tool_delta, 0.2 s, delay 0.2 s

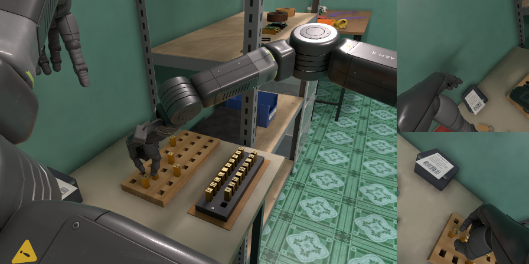R -142 424 540, 1 100 0, -86 1 51, 9, tips 15 29 124, 15 64 126, 6 43 74, -10 40 66, -22 39 59. L -228 150 462, 0 100 0, 73 0 -68, 96, tips 15 12 123, 21 -106 124, 4 -106 125, -13 -107 122, -28 -104 102. Base. Camera 1283, -2 51 86, 100 5 0

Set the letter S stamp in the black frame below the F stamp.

R503511505499500500499t500500500i500499500m500500500r500501500l501500499 L500500500500500500500
